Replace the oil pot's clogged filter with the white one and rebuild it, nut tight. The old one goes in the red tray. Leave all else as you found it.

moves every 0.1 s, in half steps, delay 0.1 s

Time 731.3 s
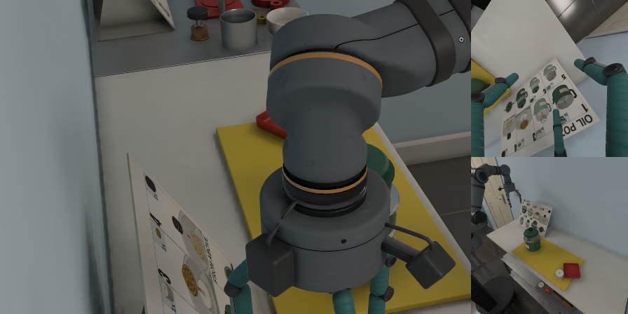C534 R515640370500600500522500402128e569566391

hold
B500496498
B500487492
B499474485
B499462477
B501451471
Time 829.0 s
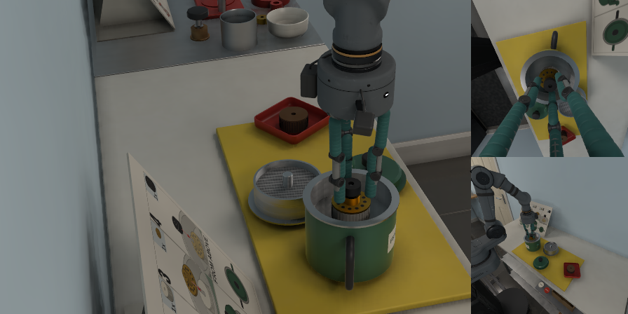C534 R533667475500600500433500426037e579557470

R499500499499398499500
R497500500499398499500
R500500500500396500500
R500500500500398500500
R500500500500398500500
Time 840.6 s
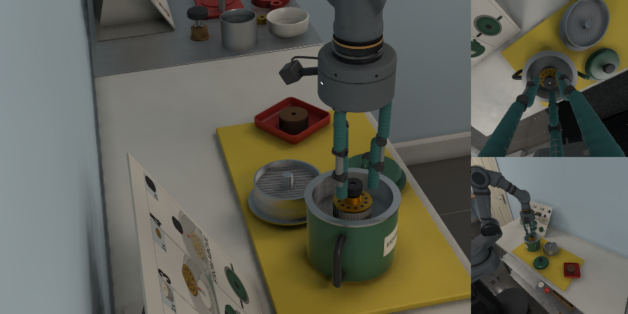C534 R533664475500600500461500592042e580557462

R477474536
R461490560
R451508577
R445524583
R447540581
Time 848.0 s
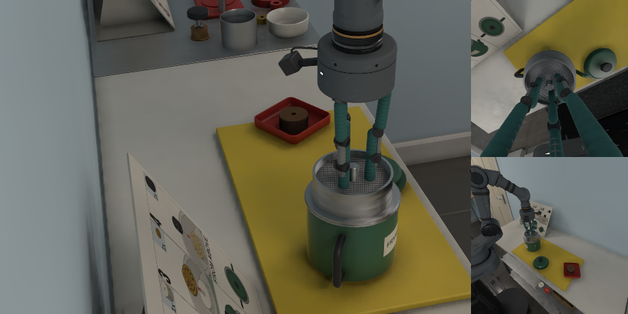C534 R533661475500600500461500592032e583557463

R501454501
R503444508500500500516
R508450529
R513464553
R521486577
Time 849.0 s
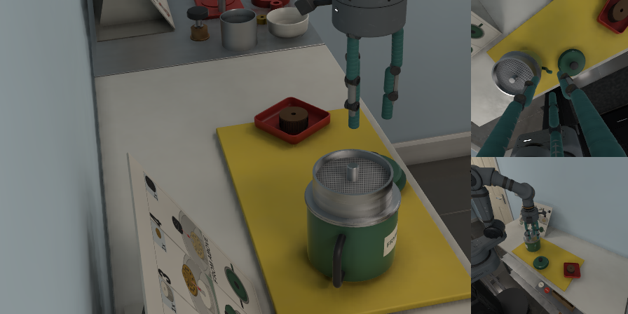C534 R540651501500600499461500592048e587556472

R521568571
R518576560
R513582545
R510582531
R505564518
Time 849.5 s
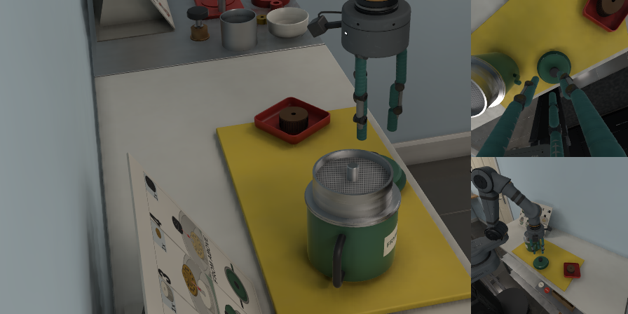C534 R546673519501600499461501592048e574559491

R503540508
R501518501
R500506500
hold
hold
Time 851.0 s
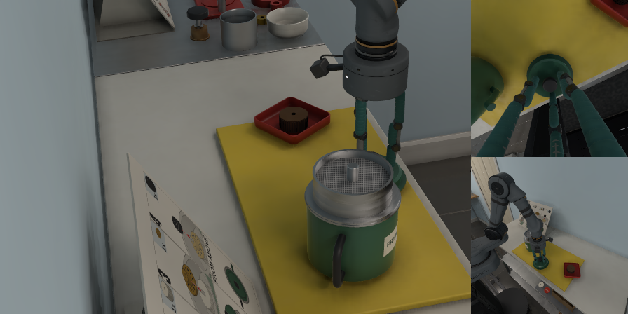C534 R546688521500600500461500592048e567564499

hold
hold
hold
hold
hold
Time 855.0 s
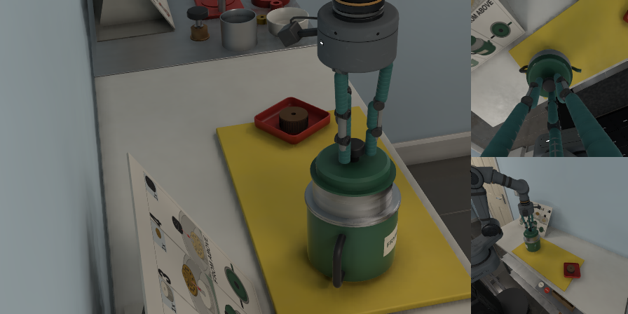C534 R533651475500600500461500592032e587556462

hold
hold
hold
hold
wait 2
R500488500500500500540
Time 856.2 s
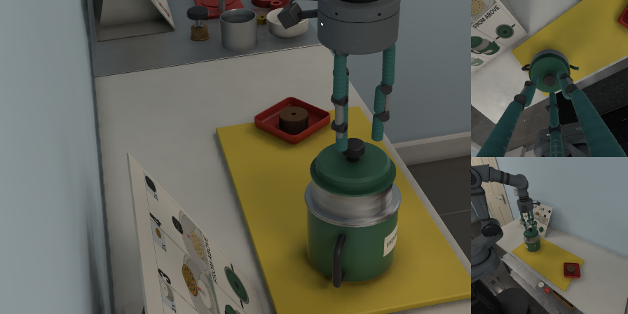C534 R533643475499600500461499592048e590556462

R499442501500500497540
R499446501501500499540
R500456500500500500540
R501468499499500499540
R500484500499500499540
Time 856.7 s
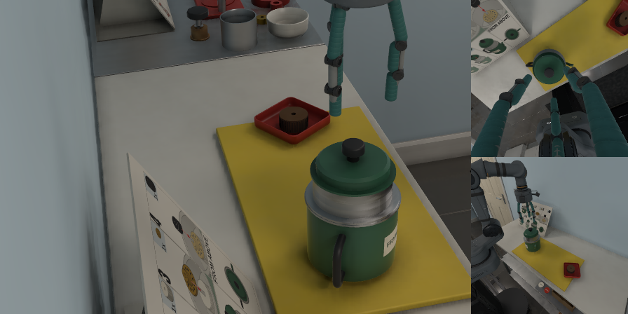C534 R533628475499600500461499592083e591556462

R499496501500500500536
hold
hold
hold
hold
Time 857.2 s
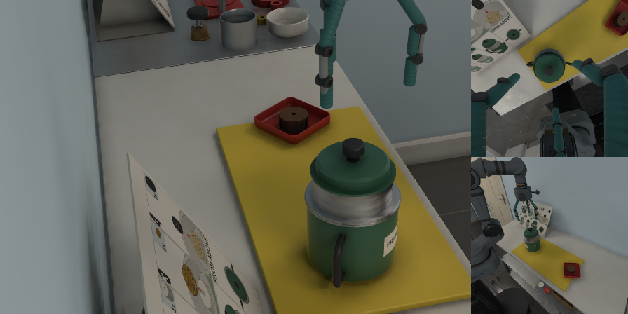C534 R533626475499600500461500592128e591556463

hold
hold
hold
hold
hold
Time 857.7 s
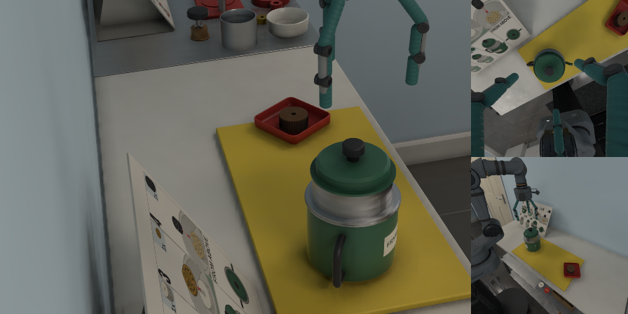C534 R533626475499600500461500592128e591556463

hold
hold
hold
hold
hold
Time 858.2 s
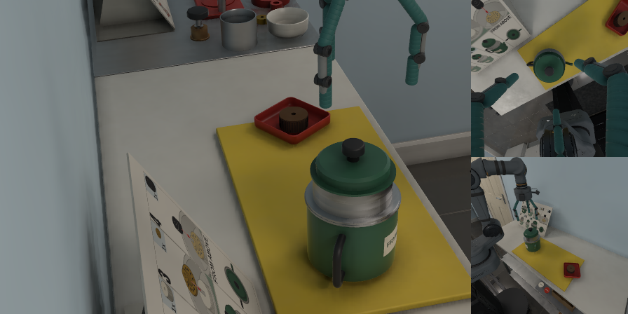C534 R533626475499600500461500592128e591556463

done
